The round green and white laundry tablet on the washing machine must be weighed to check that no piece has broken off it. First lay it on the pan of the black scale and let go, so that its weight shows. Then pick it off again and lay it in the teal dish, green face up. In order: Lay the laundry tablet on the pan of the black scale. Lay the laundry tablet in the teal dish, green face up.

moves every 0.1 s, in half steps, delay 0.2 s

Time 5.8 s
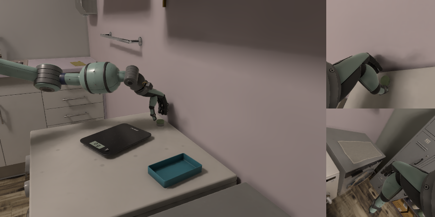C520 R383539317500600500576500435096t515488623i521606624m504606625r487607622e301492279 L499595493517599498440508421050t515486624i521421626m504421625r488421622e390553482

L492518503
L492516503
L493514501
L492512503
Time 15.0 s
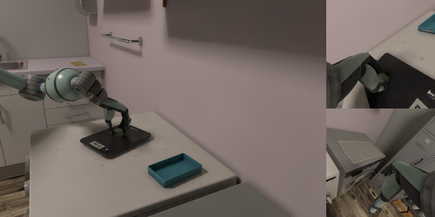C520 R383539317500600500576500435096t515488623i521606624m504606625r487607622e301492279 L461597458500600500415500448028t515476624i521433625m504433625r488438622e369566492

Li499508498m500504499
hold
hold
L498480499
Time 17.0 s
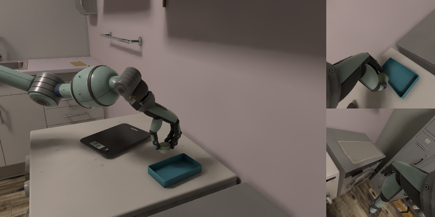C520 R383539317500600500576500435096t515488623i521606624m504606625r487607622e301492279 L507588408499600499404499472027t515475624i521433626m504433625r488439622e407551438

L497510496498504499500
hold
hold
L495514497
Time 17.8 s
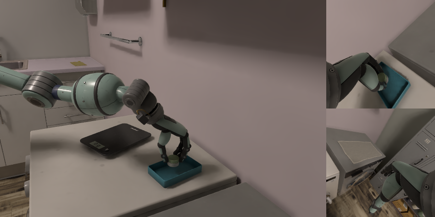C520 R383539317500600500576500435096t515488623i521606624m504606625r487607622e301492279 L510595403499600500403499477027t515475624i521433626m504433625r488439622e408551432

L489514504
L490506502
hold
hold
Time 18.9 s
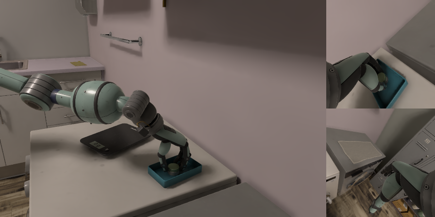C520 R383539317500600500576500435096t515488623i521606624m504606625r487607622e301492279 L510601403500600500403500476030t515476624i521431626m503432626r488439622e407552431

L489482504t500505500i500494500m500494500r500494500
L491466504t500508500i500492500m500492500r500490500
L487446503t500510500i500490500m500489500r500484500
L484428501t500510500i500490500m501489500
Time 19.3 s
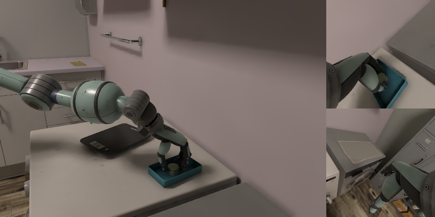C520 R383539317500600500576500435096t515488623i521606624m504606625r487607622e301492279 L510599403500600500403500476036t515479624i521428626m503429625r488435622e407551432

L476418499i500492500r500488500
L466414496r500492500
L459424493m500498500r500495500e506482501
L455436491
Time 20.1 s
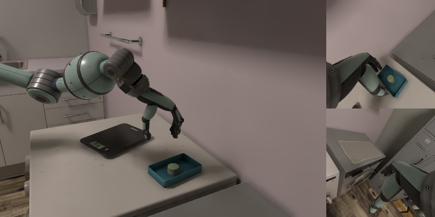C520 R383539317500600500576500435096t515488623i521606624m504606625r487607622e301492279 L500572401501600500403501476060t514491624i521416626m504416625r488415622e408550441

hold
hold
hold
hold
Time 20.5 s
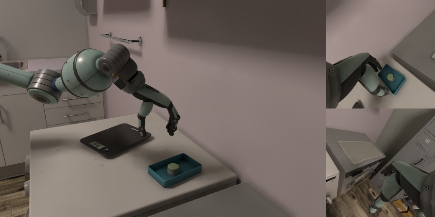C520 R383539317500600500576500435096t515488623i521606624m504606625r487607622e301492279 L498571400500600500403500476060t514491624i521416626m504416625r488415622e408550441

hold
hold
hold
hold
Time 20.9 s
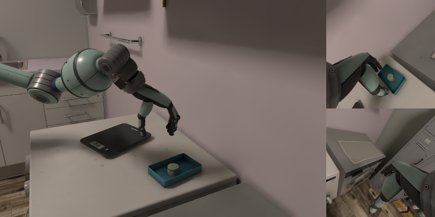C520 R383539317500600500576500435096t515488623i521606624m504606625r487607622e301492279 L498571400500600500403500476060t514491624i521416626m504416625r488415622e408550441

hold
hold
hold
hold
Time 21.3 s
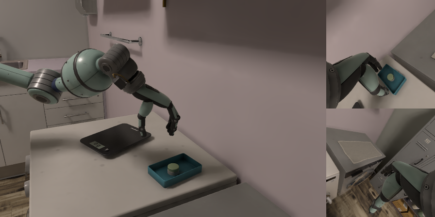C520 R383539317500600500576500435096t515488623i521606624m504606625r487607622e301492279 L498571400500600500403500476060t514491624i521416626m504416625r488415622e408550441

done
